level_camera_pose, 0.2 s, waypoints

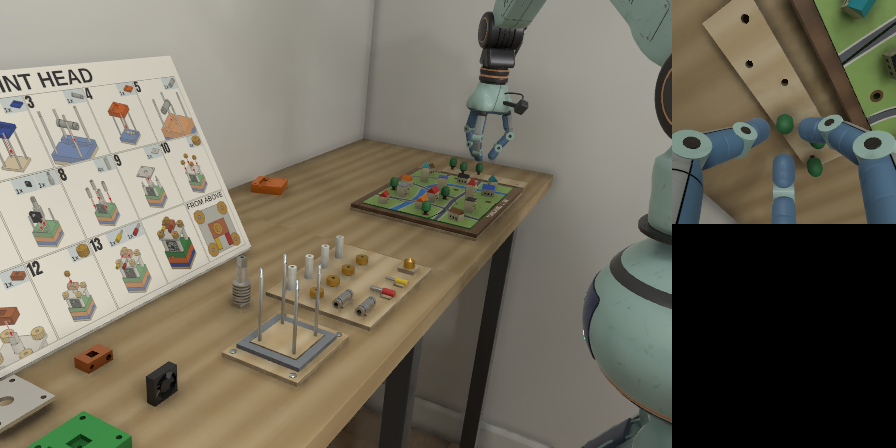R 338 322 1309, 0 100 0, -100 0 1, 26, tips 0 -21 147, 18 11 147, -18 10 147. Base. Camera 380, 2 36 93, 100 -7 0
R584580577500600500400500501026t500500500i500500500m500500500 B500500500

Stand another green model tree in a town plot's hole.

R584581577500600500400500500026t500499500
